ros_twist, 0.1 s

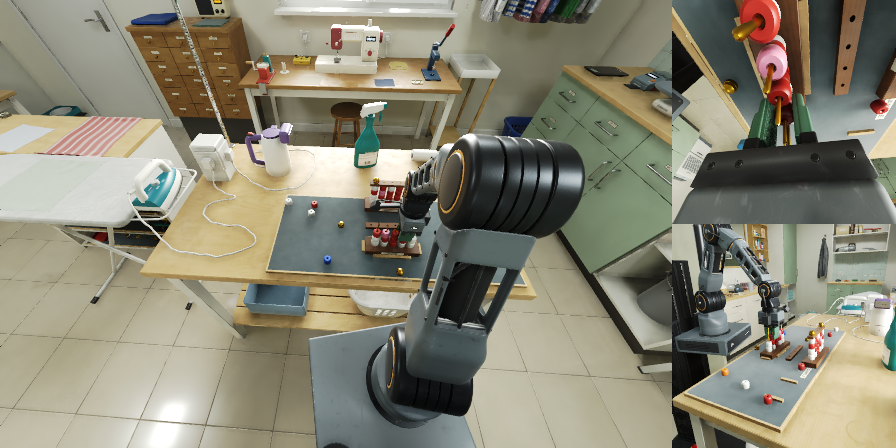R 414 -119 95, 0 0 -100, 97 -22 0, 22. Base. Camera 15 154 672, 63 -10 -77, -16 -99 0

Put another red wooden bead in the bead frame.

twist: {linear: {x: 0.000, y: 0.000, z: 0.000}, angular: {x: 0.00, y: 0.00, z: 0.00}}
gripper: {position: 0.043}
cmd_vel: {linear: {x: 0.000, y: 0.000}, angular: {z: 0.00}}
